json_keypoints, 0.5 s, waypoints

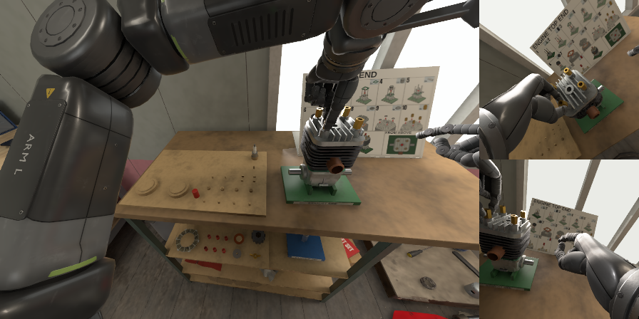R 528 -193 179, 29 49 -82, 92 9 38, 0, tips 33 78 94, 29 110 121, 5 40 64, -10 38 59, -22 37 55. L 527 10 242, 0 1 -100, -99 -14 0, 2, tips 17 -34 124, 16 -58 125, 6 -45 62, -10 -43 56, -22 -42 51. Base. Head 25 30. Camera 168 37 410, 68 37 -64, 41 -91 -8
{"right": {"points": [493.0, -251.1, 277.6, 519.0, -193.7, 175.0, 537.4, -191.9, 182.6], "thumb": [32.6, 77.8, 94.4], "index": [29.2, 109.7, 121.1], "middle": [5.3, 39.8, 64.4], "ring": [-9.9, 38.0, 58.8], "little": [-21.9, 37.0, 55.0]}, "left": {"points": [527.1, 9.2, 361.6, 516.2, 8.4, 241.6, 538.4, 11.6, 241.7], "thumb": [17.5, -34.2, 124.0], "index": [15.8, -57.9, 125.1], "middle": [6.5, -45.4, 62.5], "ring": [-9.9, -42.7, 55.5], "little": [-21.9, -41.9, 50.8]}, "base": [0.0, 0.0, 0.000], "head": [0.435, 0.525]}

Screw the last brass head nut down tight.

{"right": {"points": [493.8, -250.6, 277.3, 519.7, -193.1, 174.7, 538.1, -191.3, 182.4], "thumb": [32.5, 78.4, 94.1], "index": [29.2, 109.5, 121.2], "middle": [5.4, 39.8, 64.3], "ring": [-9.9, 37.3, 58.8], "little": [-21.5, 37.2, 55.2]}, "left": {"points": [528.5, 9.8, 361.8, 518.8, 9.8, 241.8, 538.8, 10.5, 241.8], "thumb": [17.3, -57.1, 115.4], "index": [20.8, -33.9, 113.9], "middle": [6.4, -45.4, 62.7], "ring": [-10.0, -42.9, 55.2], "little": [-21.5, -41.8, 51.1]}, "base": [0.3, 0.1, 0.000]}
